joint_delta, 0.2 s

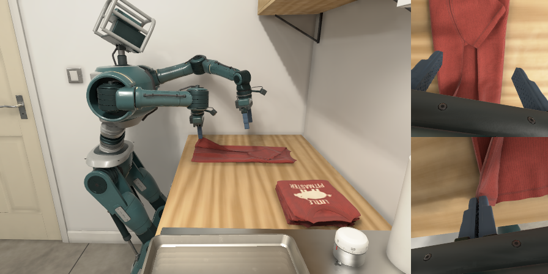R joints 87 -9 -99 88 -98 76 -78, 348 156 896, 7 10 -99, -5 -99 -10, 2. L joints 107 8 -112 66 107 -72 38, 579 22 1002, 17 -4 -99, -27 -96 -1, 100. Torso joints 394. Base. Camera 400 -1156 1329, -2 95 -32, 100 1 -1

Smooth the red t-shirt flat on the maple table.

R492541496553480473517498 B500500500
